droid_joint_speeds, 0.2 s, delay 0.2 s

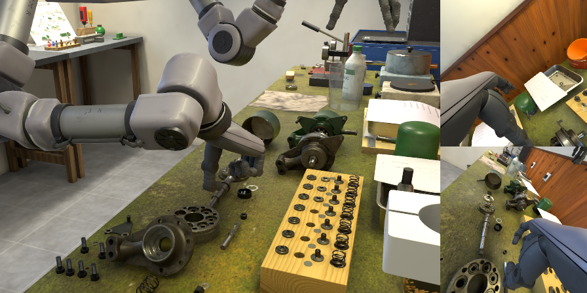R joints -2 35 100 -113 78 122, 388 -252 75, -4 1 -100, 45 89 -1, 22, tips 16 21 109, 23 72 110, 5 44 73, -11 40 65, -27 38 59. L joints 36 -18 115 161 112 172, 549 72 321, 0 0 -100, -100 0 0, 96, tips 15 12 123, 26 -105 124, 5 -106 125, -16 -106 122, -40 -102 103. Torso joints 778. Base. Camera 620 -889 405, -34 87 -35, 93 37 0

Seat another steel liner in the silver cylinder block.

[0.70, -0.49, -0.82, -0.44, 0.32, -0.64, 0.77, 0.000, 0.000, 0.000, 0.000, 0.000, 0.000, 0.000, 0.000, 0.000, 0.000, 0.000, 0.000, 0.000, 0.000, 0.000, 0.00, 0.00, 0.00, 0.00, 0.00, 0.00, 0.00, 0.000, 0.000, 0.000, 0.000, 0.000, 0.000, 0.000, 0.000, 0.000, 0.000, 0.000, 0.000, 0.000, 0.000, 0.000, 0.000, 0.000, 0.000, 0.00]
